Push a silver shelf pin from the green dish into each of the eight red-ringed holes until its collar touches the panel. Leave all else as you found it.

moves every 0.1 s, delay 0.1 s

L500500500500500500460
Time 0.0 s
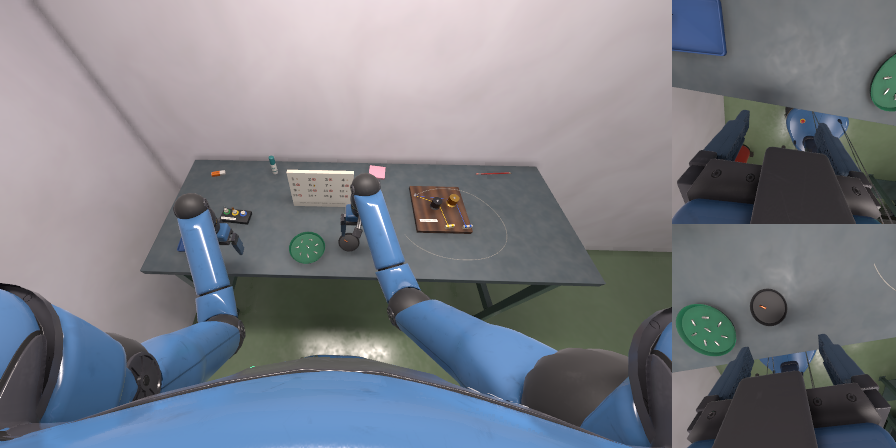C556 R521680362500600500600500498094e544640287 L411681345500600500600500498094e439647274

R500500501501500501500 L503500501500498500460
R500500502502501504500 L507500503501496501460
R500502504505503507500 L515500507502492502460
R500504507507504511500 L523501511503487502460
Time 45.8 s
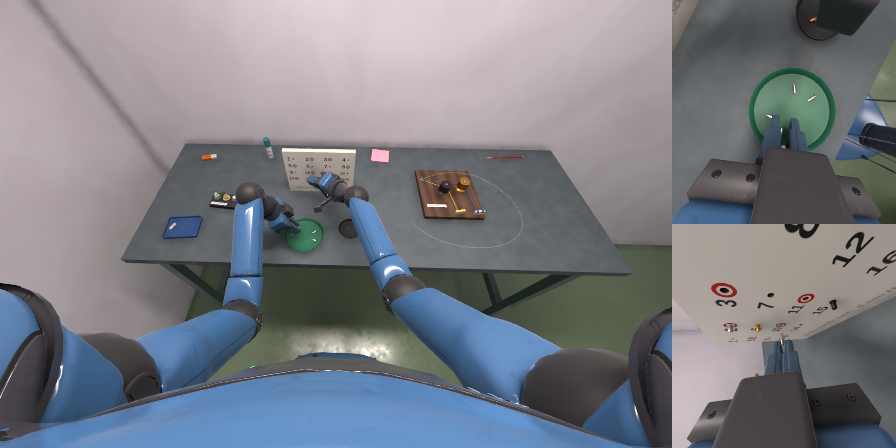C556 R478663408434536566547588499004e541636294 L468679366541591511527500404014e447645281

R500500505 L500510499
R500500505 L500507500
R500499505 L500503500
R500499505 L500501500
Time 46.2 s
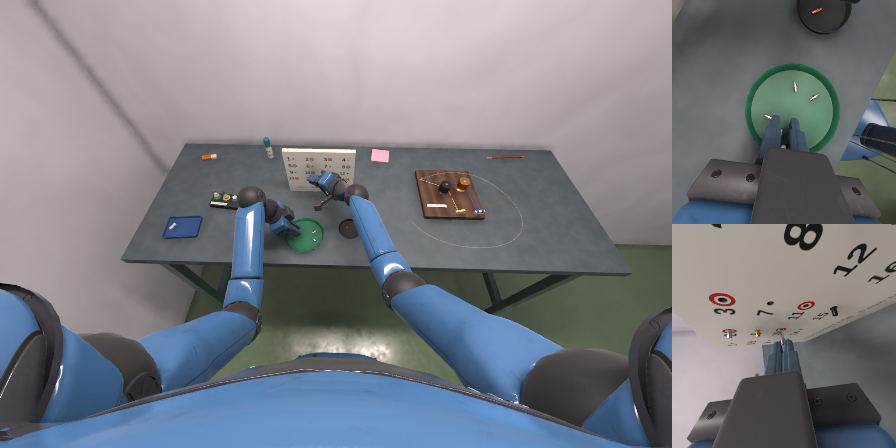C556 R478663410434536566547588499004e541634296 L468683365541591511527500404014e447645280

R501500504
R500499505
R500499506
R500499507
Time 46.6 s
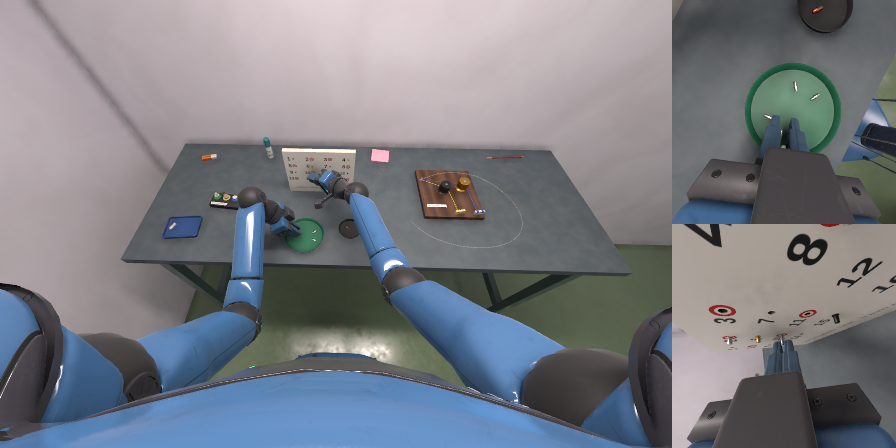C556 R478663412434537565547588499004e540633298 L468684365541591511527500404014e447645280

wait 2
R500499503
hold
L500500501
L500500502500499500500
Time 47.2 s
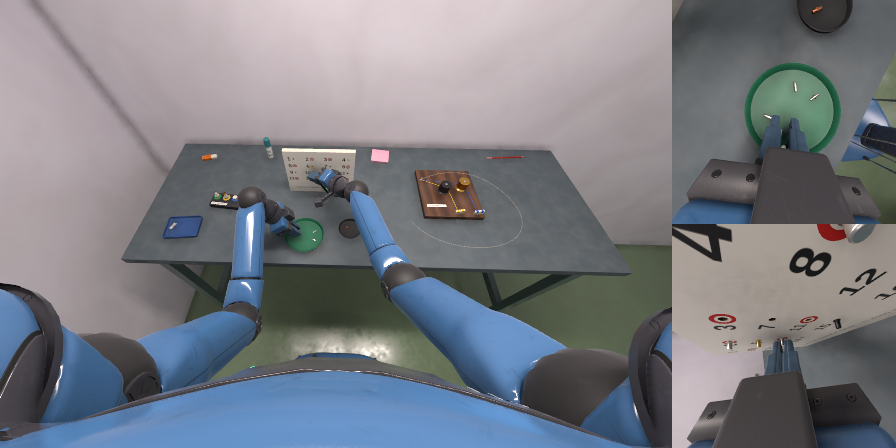C556 R478663414434537565547588499004e540632300 L468683366541591511527500404014e447645281

hold
hold
hold
R500499502501501500510 L500503501
L500505501
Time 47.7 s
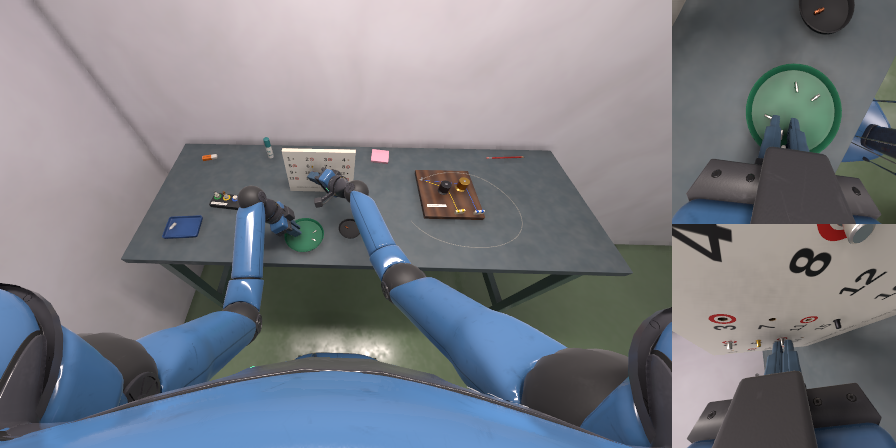C556 R478663414434537565547588499004e540632300 L468683366541590512528500404014e447645281

L500504501
L500502500
L500501500
L500500500500500500486
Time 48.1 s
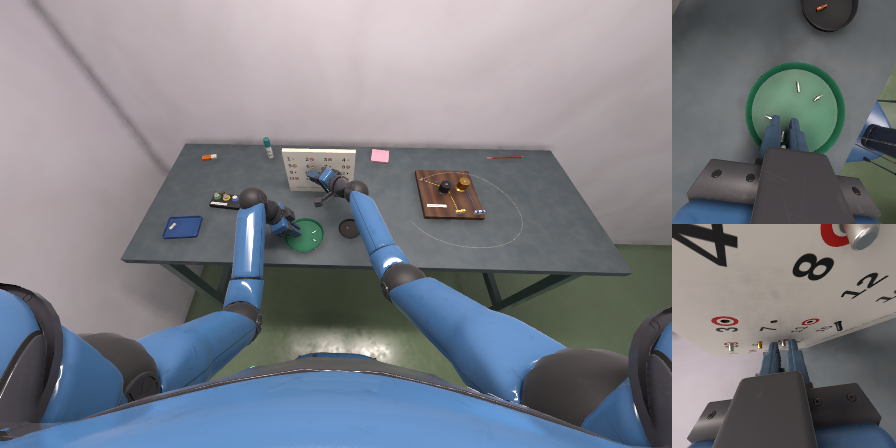C556 R478663414434536566547588499014e540632299 L468685366541591512528500404014e447645280

hold
hold
hold
R500500498 L500499500
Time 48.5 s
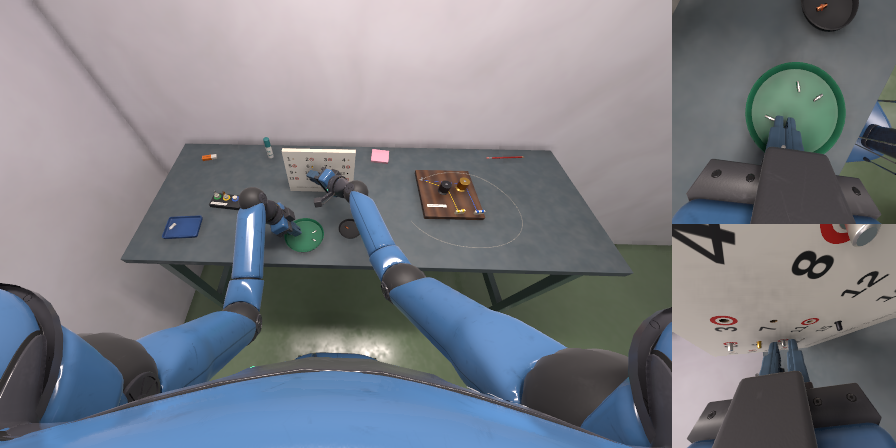C556 R478663414434536566547588499014e540632299 L468685366541591512528500404004e447645280

R501499492 L501494500500498500500
R502499483 L501488502499496499500
R507498469 L504485507497492498500
R514496458 L508483512495487497500
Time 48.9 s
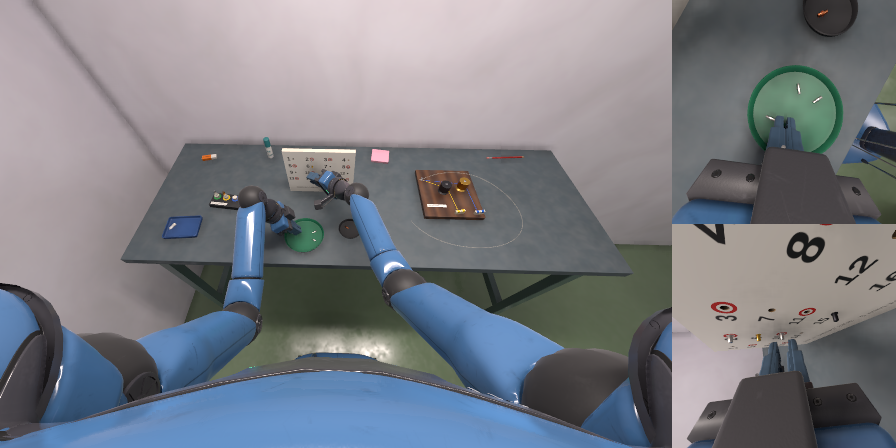C556 R479663410434536566547588499014e541635295 L468683366541590512531499405004e448645281

R520495456 L511485515494485496500
R522495460 L511487516494484495500
R516497472 L510490516494483495500
R508498485 L509491516494483496500
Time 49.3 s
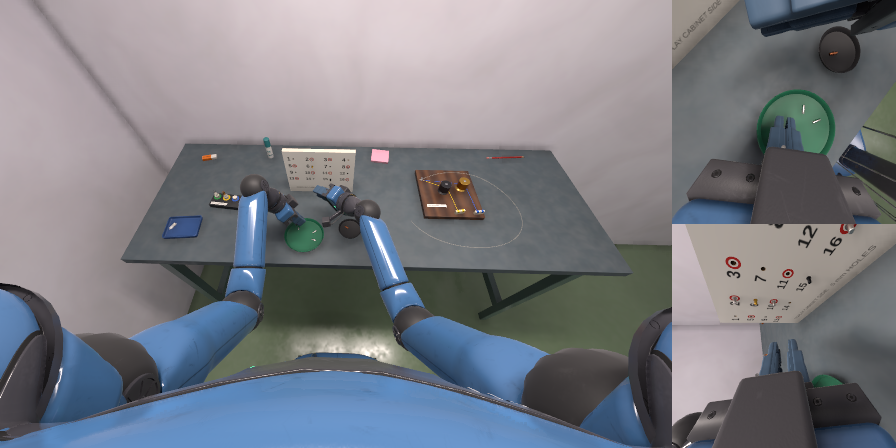C556 R487661392435536566547588499014e547645276 L472676373544589514551489415004e448642287

R503499495 L509492516494483496500
L508492516495483495500
L508492515495483495500
L508492514494484495500
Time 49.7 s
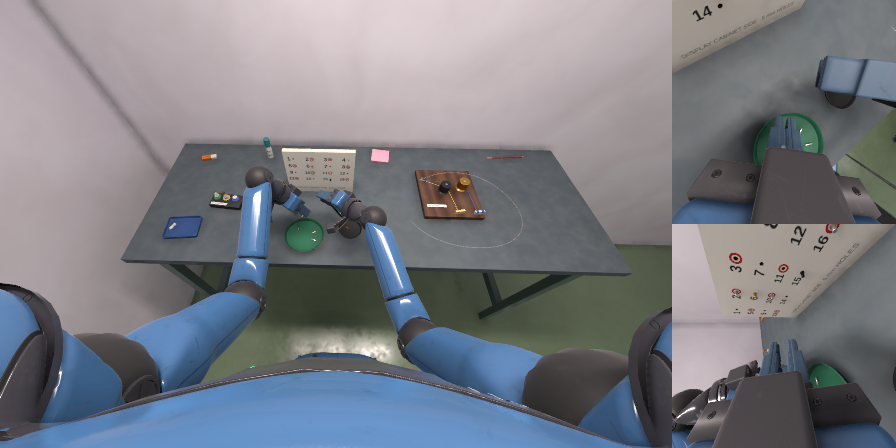C556 R489660388434536566547588499014e549647272 L476673380545587518570477432004e449640292

L509492514494484496500
L509492514494483496500
L509493515494483495500
L508493515494483495500
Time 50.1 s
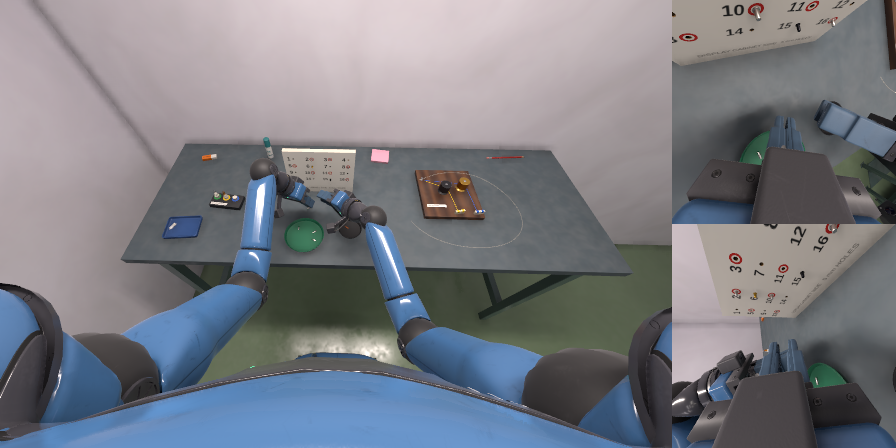C556 R489660388434536566547588499014e549647272 L480669387546586521583467455004e450637296

L509492516494483496500
L510491516495484496500
L511491516495485496500
L510491516495486496500
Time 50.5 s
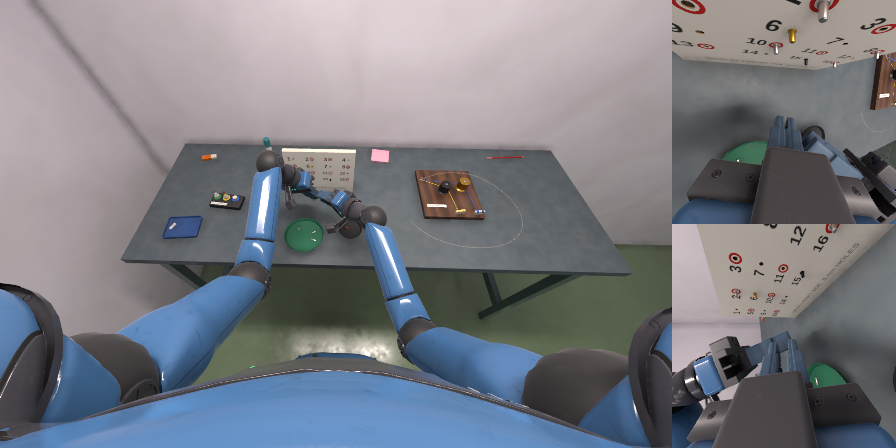C556 R489660388434536566547588499014e549647272 L484666394546585525589458481004e452634301

L508494512497490497500
L505497507499495499500
L502498503499498500500
hold
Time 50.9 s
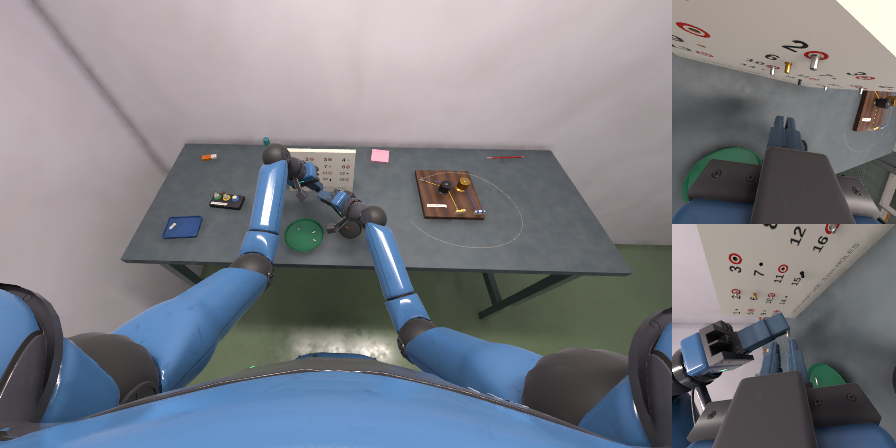C556 R489660388434536566547588499014e549647272 L488663399546584528588453497004e454631305

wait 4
L500499499
hold
hold
hold
R498502503
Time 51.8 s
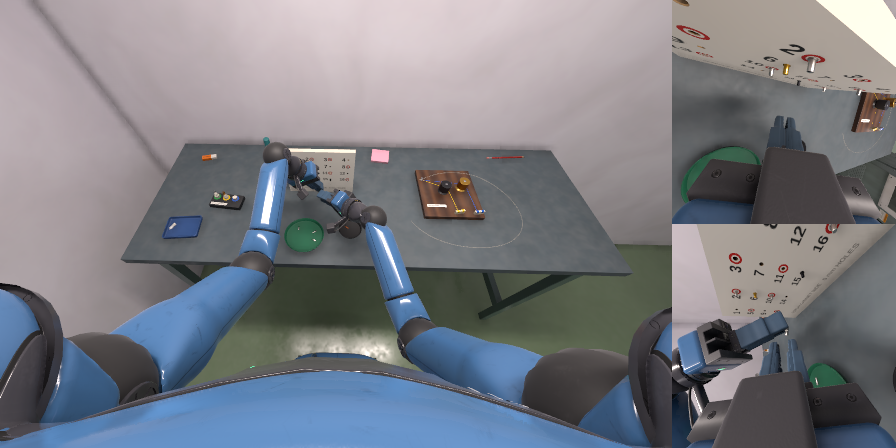C556 R489660388434536566547588499014e549647272 L488663399545585528588453498004e454631305

R495505506
R493507508501501500500
R493507509
R495504506
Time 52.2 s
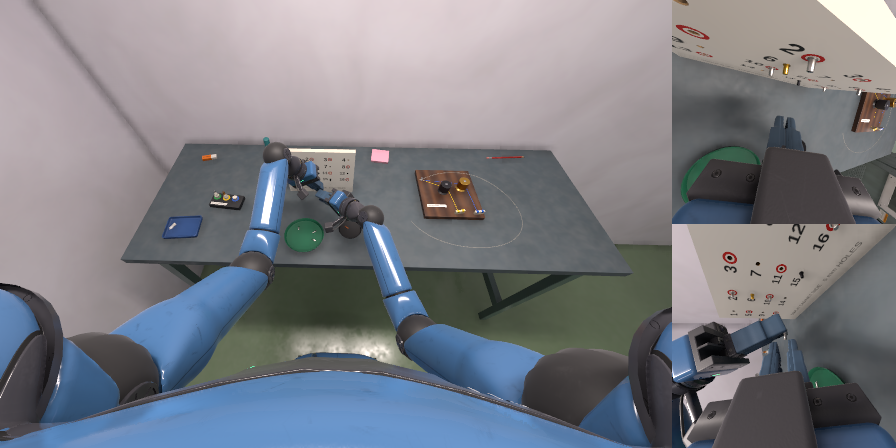C556 R487663390435536567547588499014e548646274 L488663399545585528588453498004e454631305

R497502503500501500500
hold
hold
hold
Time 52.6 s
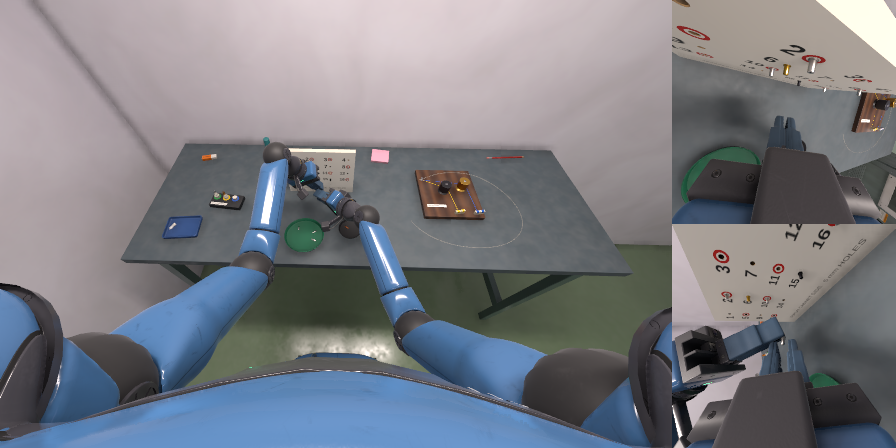C556 R486664392435536568547588499014e547645276 L488663399545585528588453498004e454631305

R500500500500500500486
hold
hold
hold
L500500499
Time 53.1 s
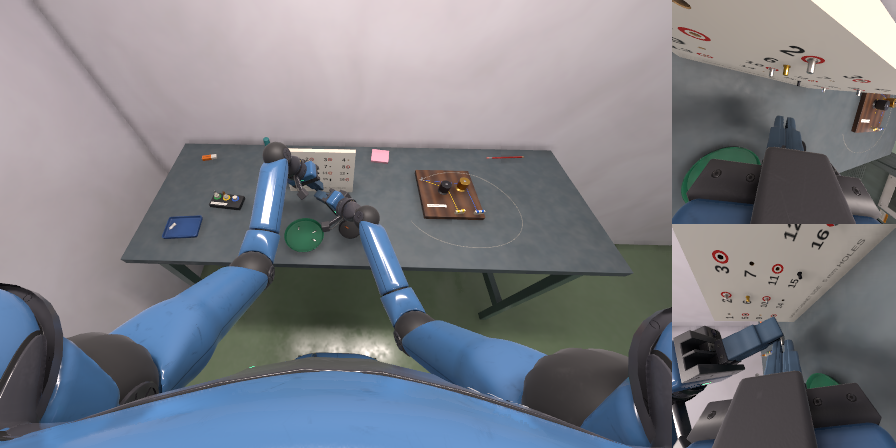C556 R486664392435536567547588499004e547645276 L488663399545585528588453498004e454630305

hold
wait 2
L500500499500500500510
hold
hold
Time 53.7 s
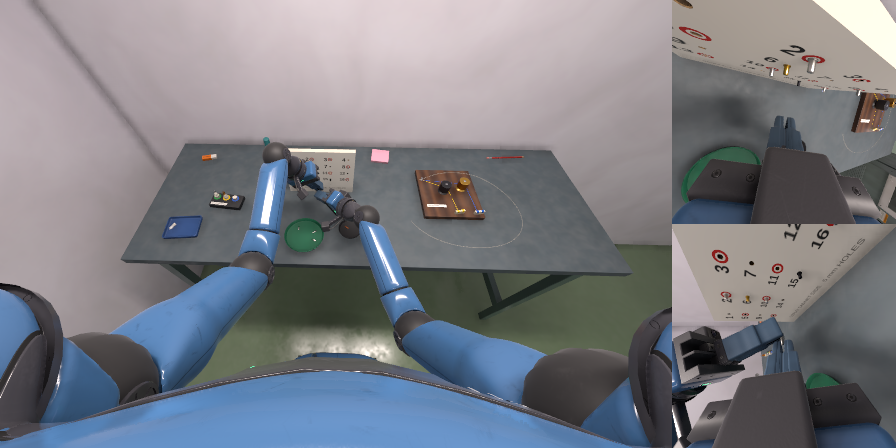C556 R486664392435536567547588498004e547645276 L488663399545584528588453498004e454631305

hold
hold
hold
R500500497 L499498503
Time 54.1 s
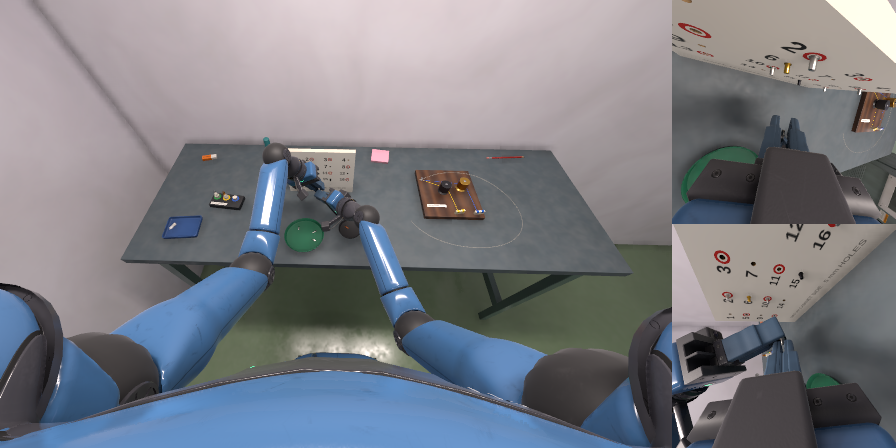C556 R486664392435535568547588499004e547645276 L488663399545585528588453498014e454631305

R500500493 L498495508
R500500493 L492494507500497501500
R500500496 L482497500499491504500
L475501491498486506500
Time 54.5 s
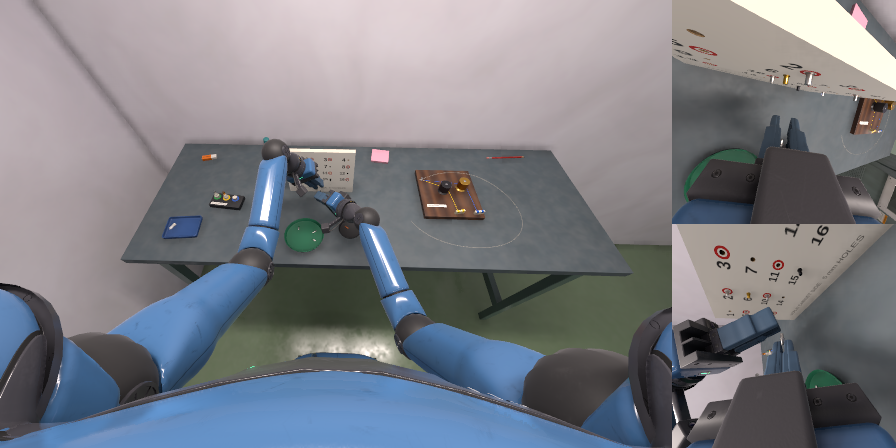C556 R486664390435536568547588499004e547646274 L486662401544585529589454499014e454629307

L473502484497485506500
L472502481497484507500
L472502480497484508500
R500500500 L474503479497484508500
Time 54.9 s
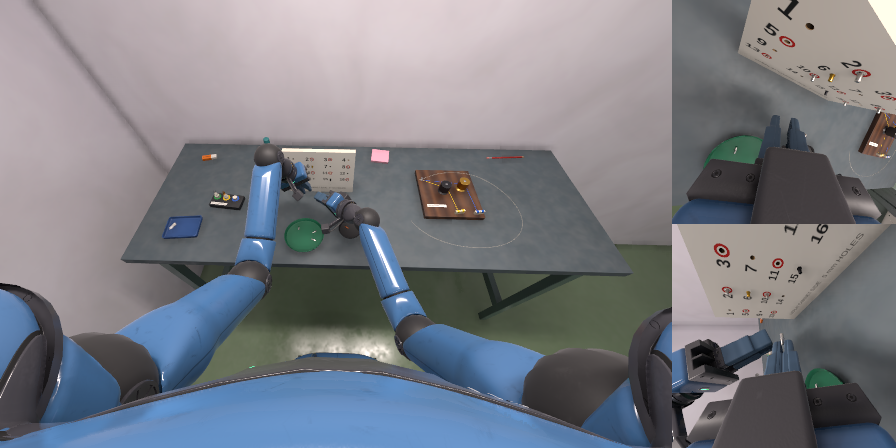C556 R486664390435536567547588499004e548646274 L474662395529590534590463521014e452635300

L474503479497484507500
L474502479497484507500
L473502478497484508500
L474502478497484508500
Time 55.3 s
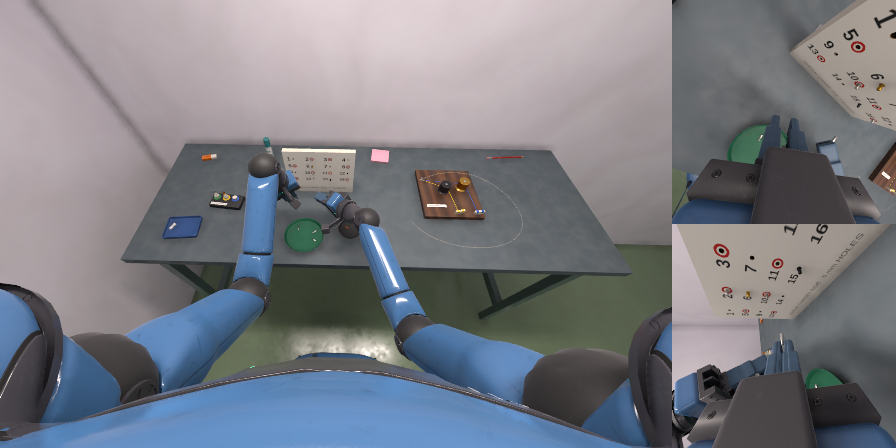C556 R486664390435536567547588499004e547646274 L463663386510593535586474545014e452640292

L474502478496484507500
R494496503 L474503478496484507500
R482491508500499500500 L474502478497484508500
R470487513 L474502478497484508500
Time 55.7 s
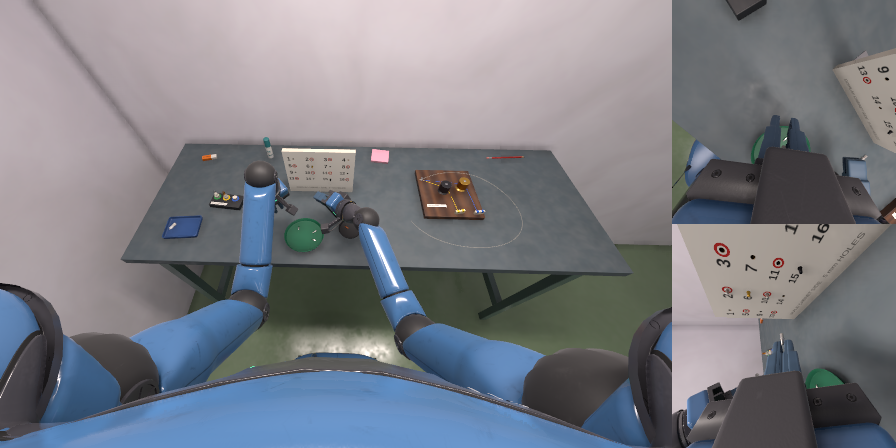C556 R484663391435535568547588499004e547646275 L451664376492595530574486566014e451643286

R460484518 L474502478497484507500
R459484522 L476502479497485507500
R465487524499499500500 L481501483498488506500
R477491523 L487501488498491504500
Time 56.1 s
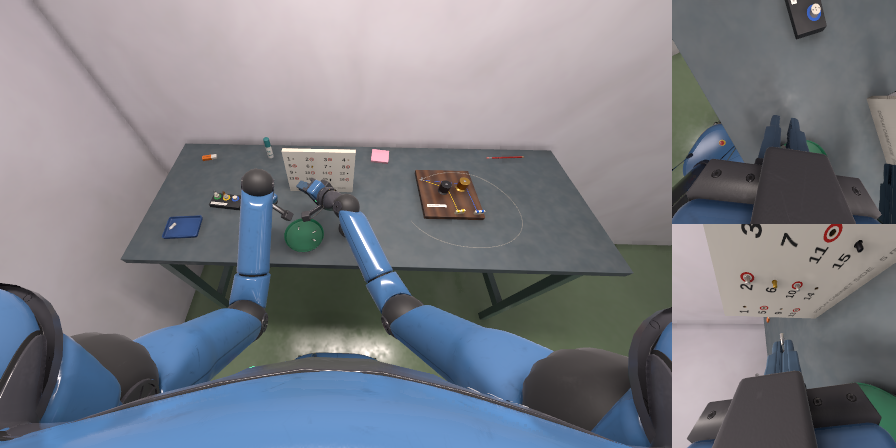C556 R469657398435535567547588499004e539640286 L440665366475594522557496582014e451645282

R490495521 L493501493498495503500
R498498516 L497500497499498502500
R501499510 L500499499500499500500
R501500504 L500499499
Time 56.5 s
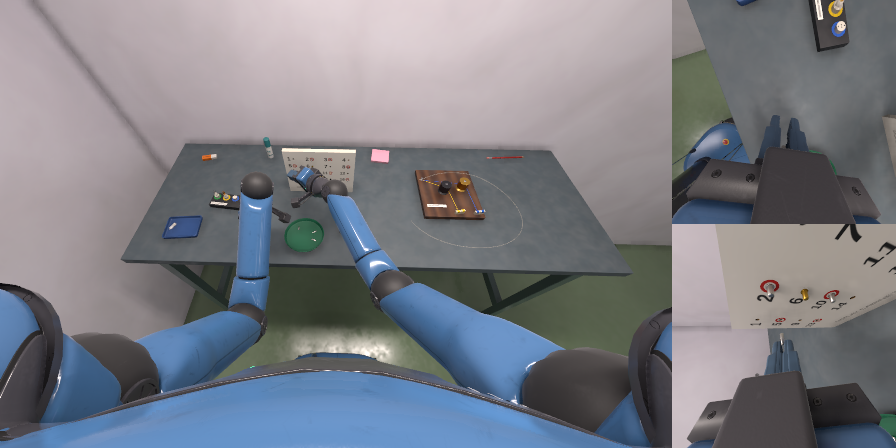C556 R462655407434536566547588499004e534632296 L436666363469593517549500587014e451645280

hold
hold
hold
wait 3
R500500502
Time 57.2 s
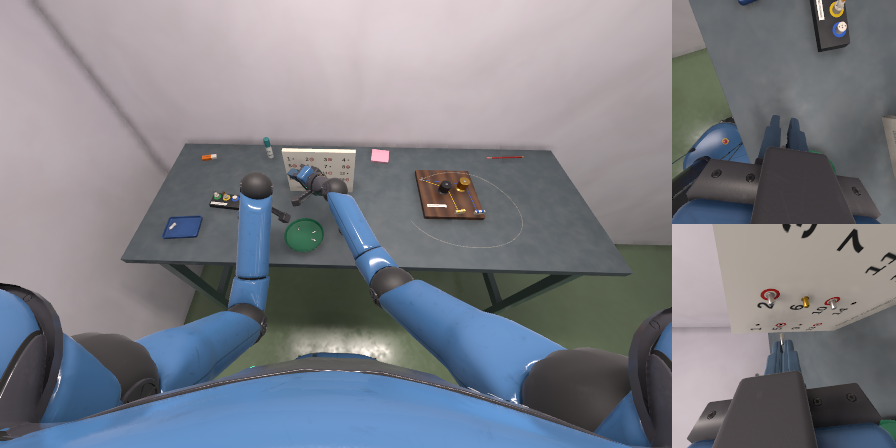C556 R462655409434536566547588499004e533631297 L436665362469593517549500587014e450645280

R500500504
R500499505
R500499505
R500500505
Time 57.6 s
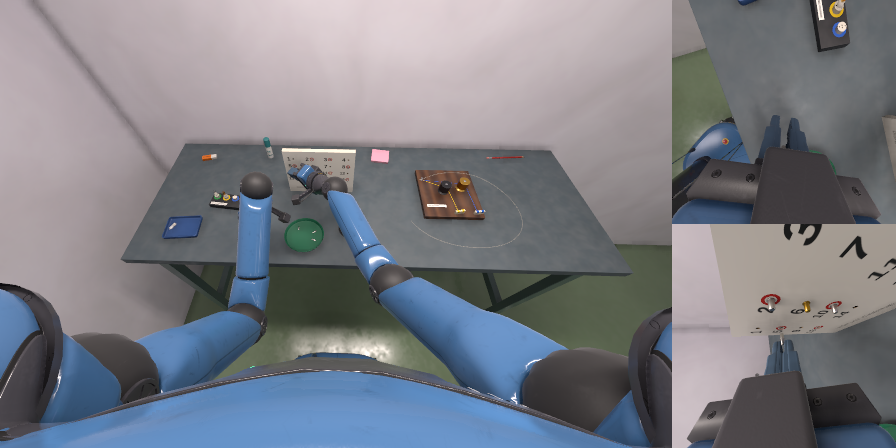C556 R462655410434536566547588499004e533630298 L436665363469593517549500587014e450645280

R500500505
R500499505
R500499505
R500499506
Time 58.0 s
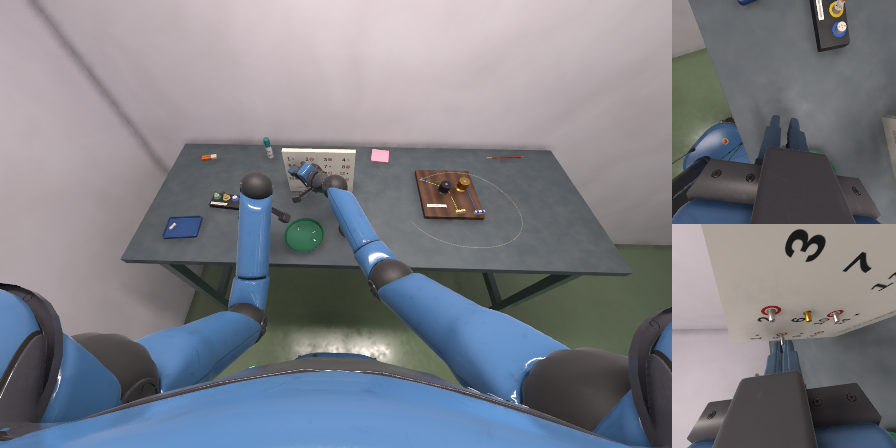C556 R462655412434536566547588499004e532628300 L436665363469593518549500587014e450645280

R500499507
hold
hold
R500499502501500500510
